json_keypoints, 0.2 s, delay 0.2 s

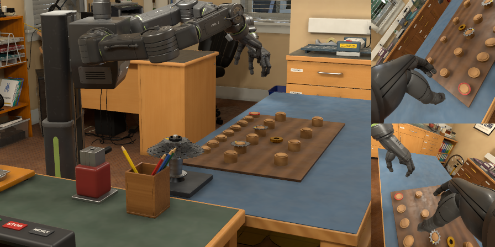R 573 -90 247, -12 27 -96, 92 39 0, 48, tips 12 -2 105, 12 80 105, 5 37 62, -8 34 55, -18 32 50. L 615 98 173, 0 0 -100, -72 69 0, 46, tips 12 -10 104, 20 -69 105, 5 -69 105, -9 -34 55, -18 -33 50. Base. Camera 534 -2073 557, -9 96 -26, 100 9 -1
{"right": {"points": [586.6, -122.1, 361.9, 541.5, -102.9, 247.2, 604.1, -76.5, 247.1], "thumb": [12.4, -2.1, 104.8], "index": [12.4, 80.2, 105.3], "middle": [5.3, 36.7, 62.1], "ring": [-7.9, 33.5, 55.3], "little": [-17.6, 32.5, 49.8]}, "left": {"points": [614.6, 97.5, 293.4, 590.8, 120.3, 173.4, 638.5, 74.8, 173.4], "thumb": [12.3, -10.4, 104.3], "index": [19.9, -68.9, 105.5], "middle": [5.3, -69.0, 105.4], "ring": [-8.5, -34.3, 55.4], "little": [-18.4, -32.7, 49.6]}, "base": [0.0, 0.0, 0.000]}

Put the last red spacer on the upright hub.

{"right": {"points": [586.9, -123.1, 361.6, 541.8, -103.6, 247.0, 604.4, -77.2, 247.0], "thumb": [12.0, -1.8, 104.7], "index": [12.4, 79.6, 105.2], "middle": [5.3, 36.7, 62.2], "ring": [-7.9, 33.5, 55.4], "little": [-17.4, 32.5, 49.2]}, "left": {"points": [614.9, 96.7, 293.3, 591.1, 119.8, 173.3, 638.8, 74.3, 173.2], "thumb": [12.3, -10.2, 104.3], "index": [19.8, -69.3, 105.4], "middle": [5.3, -68.7, 105.5], "ring": [-8.5, -34.4, 55.5], "little": [-18.2, -32.7, 49.6]}, "base": [-4.1, 3.0, 0.050]}
